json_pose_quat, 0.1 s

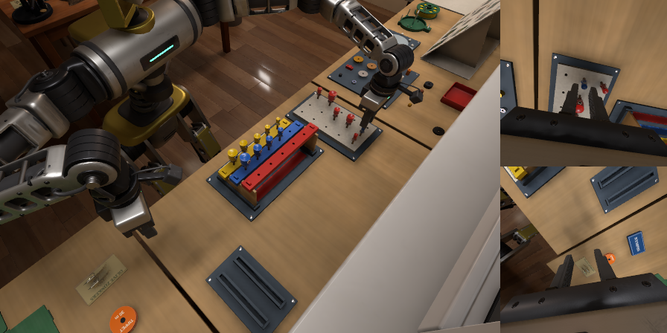R 340 -300 1023, 0 0 -100, 90 -44 0, 40. L 561 321 889, 0 0 -100, -14 -99 0, 21. Base. Camera 635 -351 1527, -34 44 -83, 81 59 -2
{"right": {"position": [0.340, -0.300, 1.023], "rotation": [0.001, -0.847, -0.531, 0.001], "gripper": 0.040}, "left": {"position": [0.561, 0.321, 0.889], "rotation": [0.000, -0.997, 0.072, 0.002], "gripper": 0.021}, "base": [0.000, 0.000, 0.000]}

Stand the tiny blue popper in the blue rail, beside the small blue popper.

{"left": {"position": [0.561, 0.321, 0.886], "rotation": [0.000, -0.997, 0.072, 0.001]}}
